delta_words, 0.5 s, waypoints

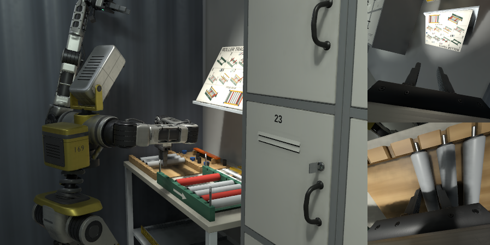R -107 520 1950, 0 100 0, -43 0 90, 38. L -261 -207 1879, 93 28 -24, 21 13 97, 41. Camera 551, 0 16 99, 100 1 0

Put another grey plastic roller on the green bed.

R right 0 tipaway 0 close 38 L right 1 near 1 tipaway 0
